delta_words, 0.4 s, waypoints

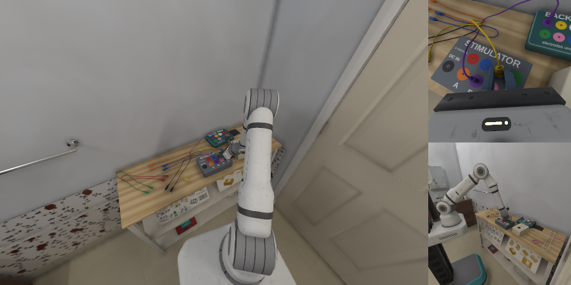R 37 720 648, -59 71 38, 54 0 84, 20. Base. Head -18 43. Camera 792, 0 68 73, 100 0 0

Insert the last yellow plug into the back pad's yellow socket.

R right 47 up 149 near 33 tipnear 12 tipright 19 open 8
